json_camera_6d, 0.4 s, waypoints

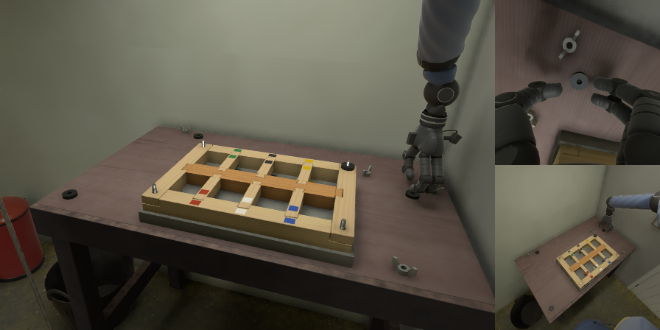R 467 55 954, -3 89 45, -3 45 -89, 47, tips 0 -36 158, 15 34 160, -15 34 160. Base. Camera 499, 3 -89 -45
{"arm": {"position": [0.467, 0.055, 0.954], "rotation": [0.999, 0.042, -0.016, -0.033, 0.446, -0.894], "gripper": 0.047, "thumb": [0.000, -0.036, 0.158], "index": [0.015, 0.034, 0.160], "middle": [-0.015, 0.034, 0.160]}, "base": [0.000, 0.000, 0.000]}

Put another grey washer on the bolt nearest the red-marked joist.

{"arm": {"position": [0.467, 0.068, 0.960], "rotation": [0.999, 0.042, -0.016, -0.033, 0.446, -0.895], "gripper": 0.047, "thumb": [0.000, -0.036, 0.159], "index": [0.015, 0.034, 0.160], "middle": [-0.015, 0.034, 0.160]}, "base": [0.000, 0.000, 0.000]}
